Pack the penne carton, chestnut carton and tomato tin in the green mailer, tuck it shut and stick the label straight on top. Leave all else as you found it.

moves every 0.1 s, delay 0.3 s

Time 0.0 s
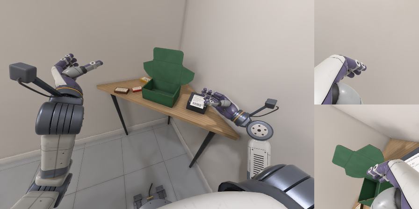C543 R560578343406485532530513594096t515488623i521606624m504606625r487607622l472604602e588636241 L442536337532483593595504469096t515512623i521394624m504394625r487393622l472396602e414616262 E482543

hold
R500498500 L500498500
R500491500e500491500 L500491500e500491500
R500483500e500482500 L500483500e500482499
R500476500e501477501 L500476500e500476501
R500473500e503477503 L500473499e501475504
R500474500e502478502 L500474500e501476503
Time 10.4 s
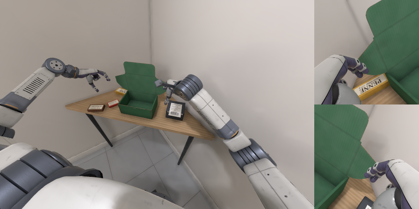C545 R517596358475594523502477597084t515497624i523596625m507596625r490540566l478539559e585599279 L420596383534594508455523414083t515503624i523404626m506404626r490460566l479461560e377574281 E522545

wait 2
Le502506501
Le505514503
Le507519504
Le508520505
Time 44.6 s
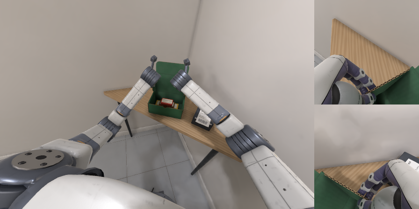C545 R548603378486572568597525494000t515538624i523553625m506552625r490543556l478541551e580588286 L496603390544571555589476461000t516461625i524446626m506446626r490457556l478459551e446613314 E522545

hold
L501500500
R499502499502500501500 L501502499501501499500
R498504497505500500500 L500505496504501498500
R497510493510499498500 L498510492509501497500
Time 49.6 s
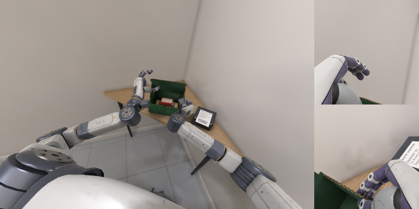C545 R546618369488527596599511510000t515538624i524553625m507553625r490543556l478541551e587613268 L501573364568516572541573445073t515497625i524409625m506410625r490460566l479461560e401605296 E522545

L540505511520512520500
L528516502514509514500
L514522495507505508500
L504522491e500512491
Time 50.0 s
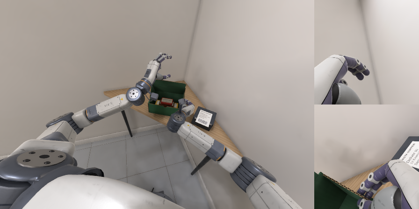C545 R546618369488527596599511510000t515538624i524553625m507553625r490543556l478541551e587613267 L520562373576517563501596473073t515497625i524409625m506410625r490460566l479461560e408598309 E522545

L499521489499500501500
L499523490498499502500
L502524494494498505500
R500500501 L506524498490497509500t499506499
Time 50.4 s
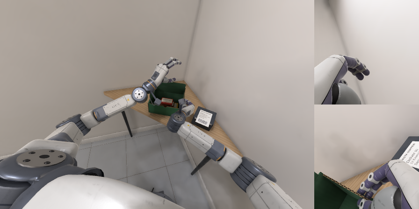C545 R546618369488527596599511510000t515538624i524553625m507553626r490543556l478541551e587613267 L527569372578520560486598486071t515496625i524409625m506410625r490460566l479461560e413603309 E522545

L509523503485495512500t499507499e494463522
L509520506482493515500t499507499
L508518507479492517500t500507499
L508518507478492518500
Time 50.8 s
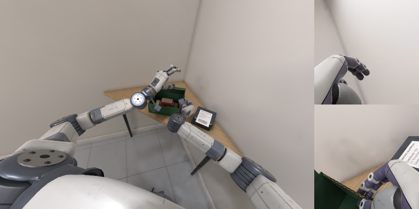C545 R546619369488527596599511510000t515538624i524553625m507553626r490543556l478541551e587613268 L527577368574530560479595478068t516492625i524409625m506410625r490460566l479461560e409599309 E522545

L509519509477493518500t500508499
Rt503511496m499492496 L509520510477493517500
L509519510477493516500t500508499e526474520
L509520510477493515500t501508499e528478518
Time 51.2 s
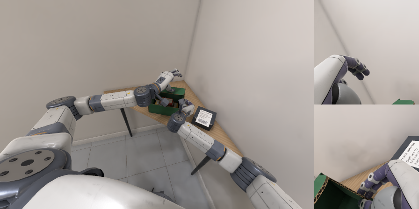C545 R546619369488527595599511510000t514538624i524553625m507554626r490543556l478541551e587613267 L530585370558561554464579450069t515494624i524409625m506410625r490460566l479461560e411582320 E522545

L509520510479493513500e531482516
L509521511480494511500e529487513
L509520512481495511500t501502500
L509520513481497511500t501499500
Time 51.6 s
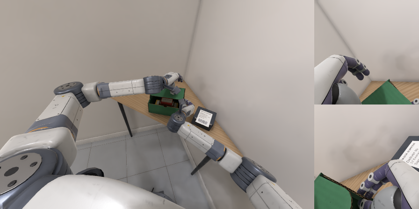C545 R546619369487527596599511510000t514538624i524553625m506553626r490543556l478541551e587613267 L533594374537586534455549425073t514498624i524409625m506410625r490460566l479461560e421571328 E522545

L509520514480498510500t501497501
L508518514480499510500t501496501
L505516511484500508500t501494501
L504511508489500505500t502493501r500500502
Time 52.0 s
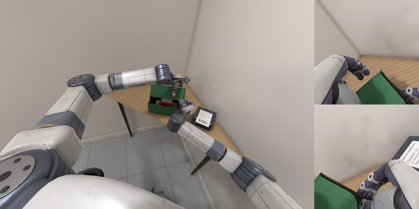C545 R546618369488527596599511510000t515538624i524553625m506553626r490543556l478541551e587613267 L536603378520598509455518412079t514503623i524409625m506410625r490460566l479461560e433567333 E522545

L502505505495499502500t502492501
Lt502491501
Lt501494501i500502500
Lt501491501i500504501m500503500r500500499l500499499
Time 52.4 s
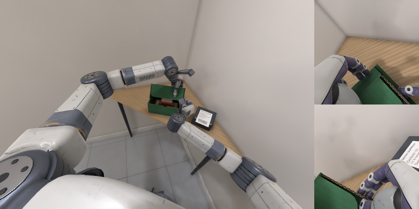C545 R546618369487527596599511510000t515538624i524553625m506553626r490543556l478541551e587613267 L537609381508599486455491411078t514503624i524409625m506410625r490460566l479461560e444565335 E522545

R500501500500500500500 Lt501488501i500506500m500505499r500500497l501500497
Lt501486501i500506500
Lt501488501m500503500r500500497l501499497
L500500500500500500500t501493500r500500497l501500497
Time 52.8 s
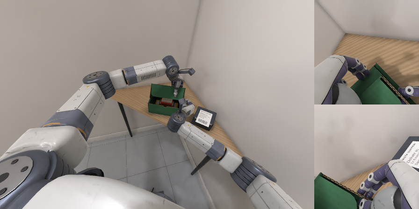C545 R546618369487527596599511510000t515538624i524553625m506553626r490543556l478541551e587613267 L538609381508598484455489411076t515501624i524410625m506410626r490460567l478461560e446565335 E522545

Lt501497500i500503500m500501500r500500497
Rt502508498i499498499m500495498 Lt501498500i500502500m499500500r500500497l500500498
Rt500502499i500499499m500499499 Lt501499500r500499499
Rt500499500i500501500m500501500 Li500501500m500499500l500499501
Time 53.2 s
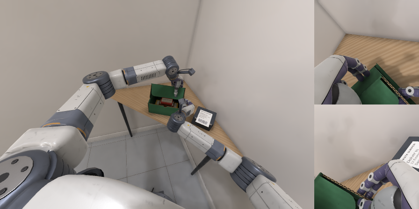C545 R546618369488527596599511510000t515538624i524553625m506553625r490543556l478541551e587613267 L538609382508598485456490411067t514495625i524412625m506413625r490460563l479460556e446565335 E522545

Rt500497500i500503500m500503500 Lt500498500r500499502
Rt500495500i500507500m500506500r500500501 L500501501t500498500l500500502
R500500500t500491500i500511500m500511500r500499502l500499501 Lr500500502l500500502
R500500500t499495500i500508500r500498506l501498505
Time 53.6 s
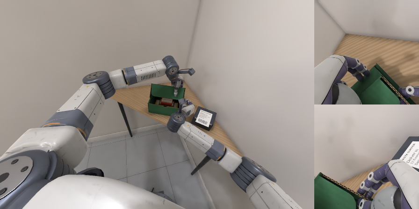C545 R546618369488527596599511510002t516537624i524554625m507554625r490543556l478541551e587613268 L537609381508598484456489411071t515498624i524412625m506413625r490460561l479460555e446565336 E522545

Rm500505500r500499504l500499504 Lr500500502
Rm499500500l500499503 Ll500501501
Rm500499500r500498503l501498503
Rr500498504
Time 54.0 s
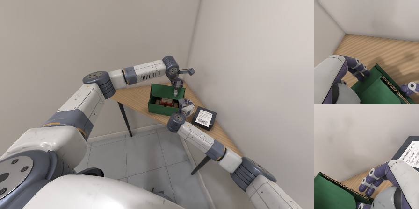C545 R546618369487527596599511510019t515530624i524563625m507564626r490542558l478540552e587613267 L538609382508598484456489411072t515499624i524412625m506412625r490459563l479460557e446565336 E522545

L499501500
R500500500r500500502l500500501 Lm500499500
R499499496l500501501 L499501501501500500500
R498497490r500501501e499509491 Ll500500501
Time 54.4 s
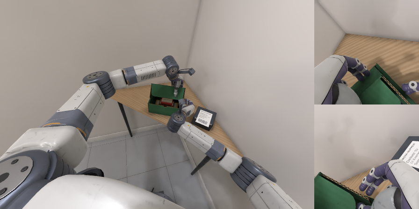C545 R546618369487527596599511510019t515530624i524564625m507564626r490539564l479538557e587613267 L537609382508598484456489411072t515499624i524412625m506412625r491459564l478461558e446565336 E522545

R499494481r500501501l500501501e500514485 L499501501
R503493473500500499500 L499502500501501499500
R515493470499500497500l500500501 L498505498505501498500
R526495470498500492500e525507475 L497509494510500498500i500501500
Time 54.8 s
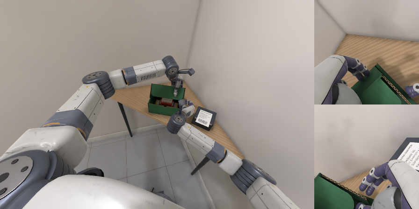C545 R546618366487527595599511510019t515530624i524564625m507564626r490540565l479538558e587614266 L537609382508599485456490411072t516499624i524412625m506412625r490459564l478461558e445565335 E522545

R533498469495500483500e529505472 L496514490516500497500
R532503467493500473500e531499475 L496518487521500495500
R524509467491500466500e529492482 L496521487523500494500
R514514469489500462500e522491489 L497520489522500494500
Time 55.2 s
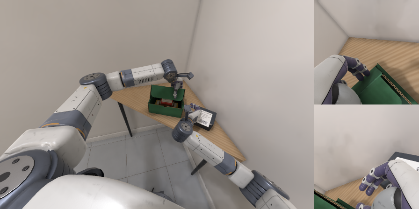C545 R553615354489530595599503510019t515530624i524564625m507564626r490540566l478539559e593618258 L537611380510599495455500411072t517499624i524412625m506412625r490459564l478461559e442566335 E522545

R505517471488500459500e515492495 L498517492517500496500
R501519474488500459500e507500492 L498512495512500497500
R498519477488499460500e499511483 L499506498
R497519479488499460500e496517477 L500503499
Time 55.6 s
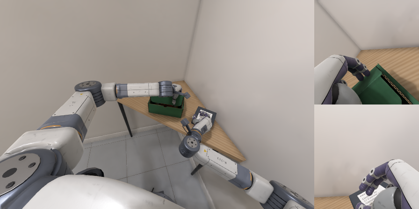C545 R563619340508544590589457513019t515530624i524564625m507564626r490540566l478539559e605616250 L536618377517595525456530415072t517499624i524412625m506412625r490459564l478461559e434574332 E522545

R497517481489500461500e498512481 L500501500
R498516483490500464500
R499512488492500473500
R500508493495500483500
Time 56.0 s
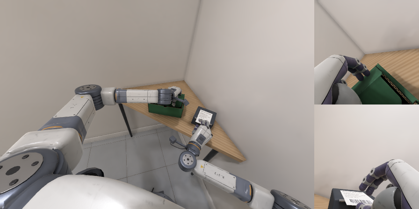C545 R563626331530547583558422523019t515530624i524564625m507564626r490540566l478539559e606619244 L535619376518593531457536418072t517499624i524412625m506412625r490459565l478461559e433578331 E522545

R500504497498499491500
hold
R500500500500500500500
hold
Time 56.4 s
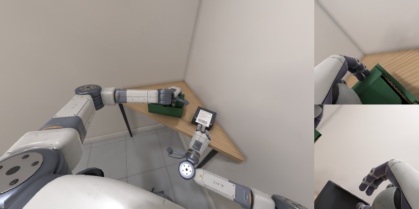C545 R563631325549539578522408533019t515530624i524564625m507564626r490540566l478539559e607620241 L535619376518593531457536418073t517499624i524412625m506412625r490459565l478461559e433578331 E522545

Rt500498500i500501500m500501500 Lt498497500
Rt500495500i500504500m500504500 L499500500497501500500t499499500
L498500498493501499500t500501500i500499500
L497500496487501500500t500502500i500498500m500497500
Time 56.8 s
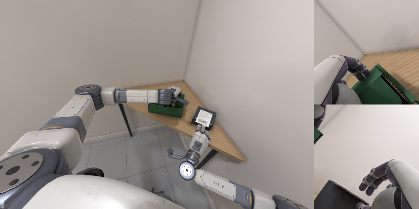C545 R563631325549539578521408533019t515530624i524564625m507564626r490540566l478539559e607620240 L535619376518593531457536418073t517499624i524412625m506412625r490459565l478461559e433578331 E522545

L496501494481501501500t500504500i500496500m500496500e498486503
L497503493480501502500t499506500i500492500m500493500e500487503
L498505494484501503500t498504500m500494500r500500501e504490503
L500508496488501505500t498501500i499495500
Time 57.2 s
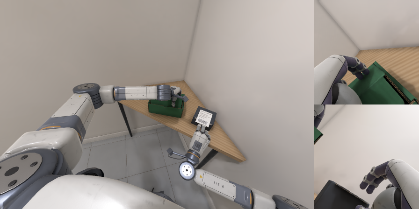C545 R563631325549539578521408533028t515525624i524568625m507568626r490540566l478539559e607620240 L535619375519596523456529415078t517502624i524408625m506409625r490459565l478461559e432576331 E522545

L501509497490501505500t499498500i500500501m500499501
L501509499492500504500i500502501l501500501
L501508499495500503500m501501501
L501507499496500502500m501502501
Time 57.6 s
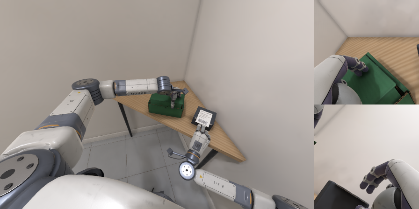C545 R563631325549539578521408533028t515525624i524568625m507568626r490540566l478539559e607620241 L534621372515599499454506411091t515506624i524399625m506399624r490459565l478461559e433571332 E522545

L501507499r500501501
L501506499497500501500m501504501
L501506500
Lm501505502
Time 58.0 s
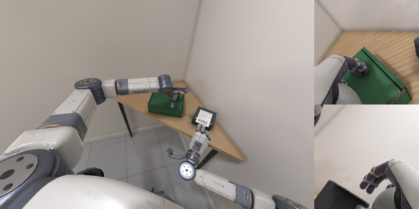C545 R563631325549539578521408533028t515525624i524568625m507568626r490540566l478539559e607620240 L534623371512599492455499411089t515505624i524402626m506399625r490459566l479461560e435571333 E522545

L501506499498501501500
Lm500505502
Lm501506501
hold
hold
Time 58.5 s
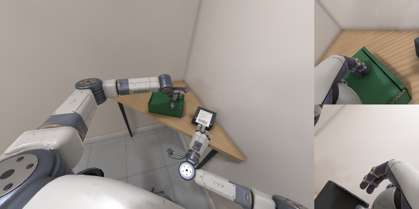C545 R563631325549539578521408533028t515525624i524568625m507568626r490540566l478539559e607620241 L534623371512599492455498411089t515504624i524402626m506400625r491460566l479461560e436571333 E522545

Lm501506501
Re499503496 Lm500506501
Re495510487 Lm500507501
Re491515480
Re489516477
Re489513480 Lm501507501
Lm501508501
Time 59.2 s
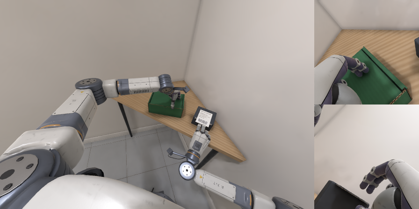C545 R563631325549539578521408533028t515525624i524568625m507568626r490540566l478539559e606621238 L534623371512599492455498411088t515505624i524402626m506401625r491460566l479461560e436571333 E522545

L500507498
hold
hold
R503500505t500505500i500496500m500494500 L500501498t500491501i500506500m500511501
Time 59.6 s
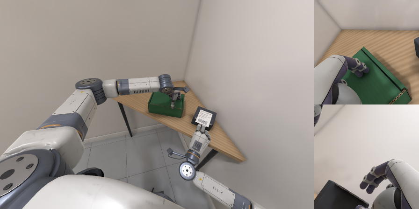C545 R563631325549539578521408533028t515525624i524568625m507568626r490540566l478539559e603626231 L534623371512599492455498411088t515505624i524402626m506401625r491460566l479461560e436571333 E522545

R506500510 L499494499499500501500t500486500i500511499m499513500
R510500515t500505500i500495500m500494500 L496485504499499499500t500486501i500510500m499512500
R512500518t500504500i500495500m500494499 L491478509500498497500t500489500i500511500m499512500
R511499518t500504500i500495500m500494500 L482480515500496495500t500489500i500513500m500512500
R510500517t500504500i500495500m500495500 L474485521499494494500t500491500m500505500
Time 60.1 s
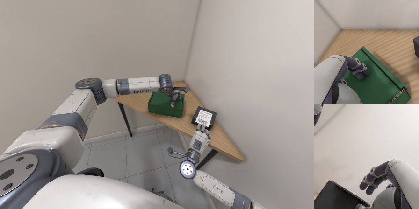C545 R564631326549539578521408533021t515528624i524565625m507564626r490540566l478539559e603626231 L534622371511599491454497411073t515498625i524408626m507411626r491460566l479461560e436571333 E522545

R508500514t500504500i500495500m500495500 L468491526499493493500t500497500i500505500m500504500e473497492
R506500510t500504500i500495500m500494500 L466494528499492492500t500498500i500503500e473498491
R503500505499500500500t500504500i500495500m500494500 L466495527499492492500m500503500r500500499e474499490
R502500502t500504500i500495500 L466495527498492491500t500490498i499506499m500506498r499500498l500500498e476499490
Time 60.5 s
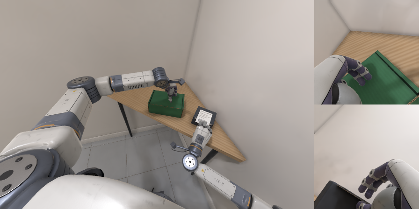C545 R569631334549539578521408533010t515533624i524560625m507557626r490540566l478539559e604625234 L527615376517598491459499409045t515484625i524423625m506424626r491460566l479461560e429569332 E522545

Rt500504500i500495500m500499500 L467495526499492492500t500496499i500502499m500502499r499500500l500500499
Rt501508497i499497498m499496497l501501499 L471497524499493493500t499500500i500499500m500499500l500500501
Rt502516494i498494497m499492495r500500497l501501498 L479498518499495495500l500500501
Rt503522490i497491495m498488493l501500497 L486498512499497496500
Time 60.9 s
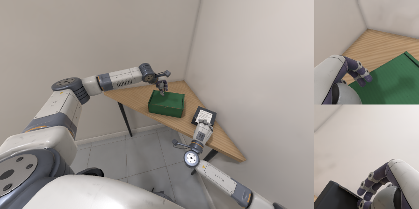C545 R570631336549540578521408534001t515536625i524554626m507552626r490540566l478539559e604624235 L513612388530595492470502405039t515480624i524426625m506427625r490460566l479461559e418568328 E522545

Rt502519492r500500497l501500497 L493499506
R500501500500500500500t502519492m499487494r500500497 Lt500501500
R501502500m502487493r500500497l500500498
Rl500500498
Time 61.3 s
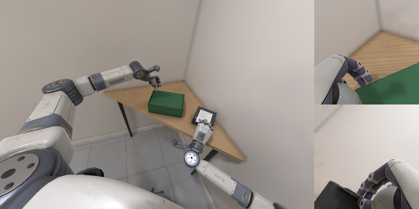C545 R571630336549539578521408533000t515540624i524552625m506552625r490540564l479539558e604624235 L504610395538592493477502403039t515480624i524426625m506426625r490460566l479461560e413568325 E522545

Rr500500497l500500498
hold
Rt500519492m497488494r500501497l500501498
L500501501
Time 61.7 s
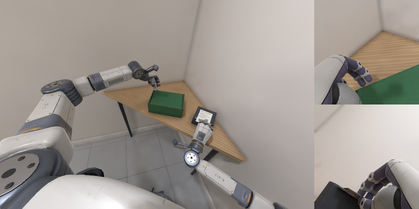C545 R571630337549539578520408533000t515540624i523551624m506551625r490540561l479539555e604624236 L504610396539592493478502403040t515481624i524425625m506426625r490460566l479461560e413568325 E522545

hold
hold
Ri498493497m502487493r499501499l500501499
hold
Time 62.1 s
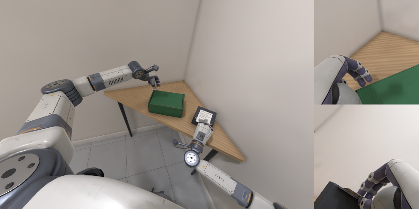C545 R571630337549539578520408533000t514540623i523551624m504551625r490541558l479540552e604624236 L504611396538592494478502403040t515481624i524425625m506426625r490460566l479461560e413568325 E522545

hold
R501501500499500501500m503486492r500502499l500501499 Lt500495500i500505500m500505500
R502498500498500502500
R503493502497500502500 Lt500495500m500505500
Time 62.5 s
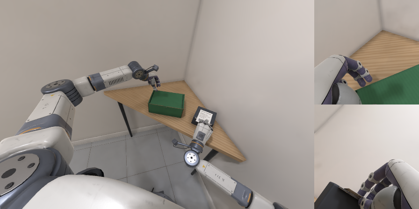C545 R570630337549539578520408533000t514540623i523551624m502551625r490542557l478541551e604624236 L504611396539592493478502403040t515481624i524425625m506426625r490460566l479461560e413568325 E522545

R504487504496501503500t500519492m499488494 Lt500496500i500505500m500505500
R505481507495501503500 Lt500496500m500505500
R506477508495500504500e507491508 Lt500496500i500505500m500505500
R507474510495500504500 Lt500496500i500505500m500505500
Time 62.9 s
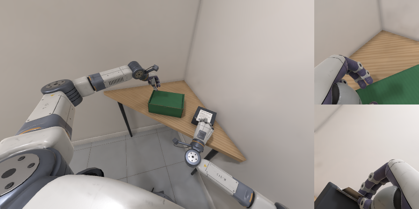C545 R571628337548542577522409536000t515540623i523551624m507550625r490543556l478542550e605623236 L504611396538592493478502403030t515476624i524430625m506431625r490460566l479461560e413568325 E522545

R506471511495500503500 Lt500496500i500505500m500505500
R503468509497499502500 Lt500496500i500505500m500505500
R500466508e504490513 Lt500496500i500505500m500505500
R491471510501498499500e498493517 Lt500496500i500505500m500505500
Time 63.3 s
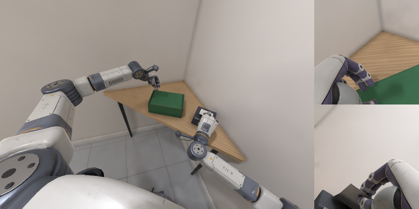C545 R573619340546550573527413542000t515541623i523551624m508550625r490543556l478542550e607620238 L504611396538592493478502403019t515471624i524436625m506437625r490460566l479461560e413568325 E522545

R480478514503496498500e491496521 Lt500496500i500505500m500505500
R468488520503494499500e482500523 Lt500496500i500505500m500505500
R460496526503493499500e476501526 Lt500495500i500505500m500505500
R456500529503493499500e473500527 Lt500495500i500505500m500504500
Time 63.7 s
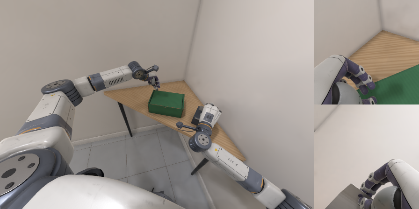C545 R571606345544551574526414544000t515541623i523551624m508550625r490543556l478542550e608617244 L504611396538592493478502403008t515466624i524442625m506443625r490460566l479461560e413568325 E522545

R455501529503492499500e472499526 Lt500495500
R455500529503492499500e471497525 Lt500495500
R454502529503491499500e471496524 Lt500495499i499504499m500503499r500500499
R455501529503491499500e471495524 Lt501487495i498507497m500506496r500500497l500500498
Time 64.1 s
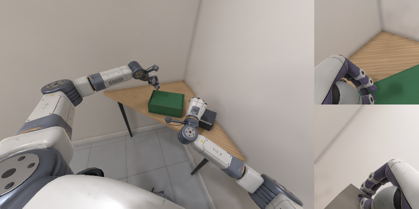C545 R555604355538547580521412542000t515541623i523551624m508550625r490543556l478542550e599617254 L504611396538592493478502403000t515461624i524448626m506449625r490460566l479461560e413569325 E522545

R455501529503492499500t499518492i499493497m497488492e470493523 Lt501489496i498506498m500506497l501500497
R457501528503492499500e470492522 Lt500497499i499502499m500501499r500500497
R461501525502492499500e473490519 Lr500500497l501499497
R470501519501494499500e482487517 Li500502499r500499498
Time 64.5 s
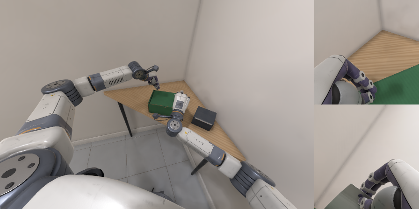C545 R536605368529543586514410540000t515541623i523551624m508550625r490543556l478542550e586615264 L504611396538592493478502403000t515458624i524450625m507450625r490460565l478461559e413568325 E522545

R481500512501496500500e491485515 Ll500499499
R491500506i498494498e497490509 Lr500499499
Lm500502499
hold
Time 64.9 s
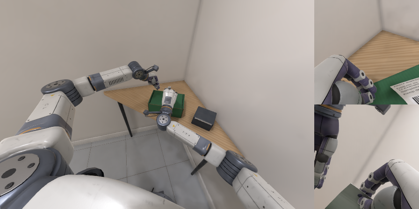C545 R521605377522540589509408539000t515541623i523551624m508550625r490543556l478542550e575611273 L504611396538592493478502403000t515458624i524450625m507450625r490460561l479460555e413568325 E522545

hold
hold
hold
hold
